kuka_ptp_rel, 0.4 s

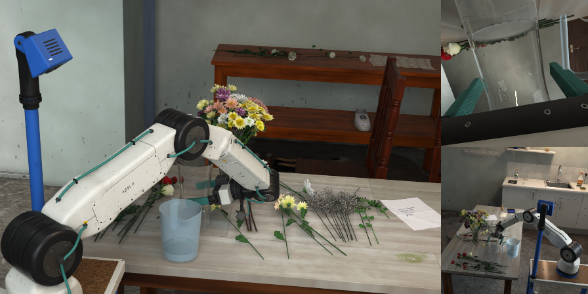R joints -53 63 67 59 101 42, 482 600 109, -96 14 -26, -14 -99 0, 110. Camera 707 -1250 1000, -8 93 -37, 99 10 3

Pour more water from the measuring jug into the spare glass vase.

PTP_REL {A1 4.56, A2 1.01, A3 -9.38, A4 -7.07, A5 3.32, A6 2.44}
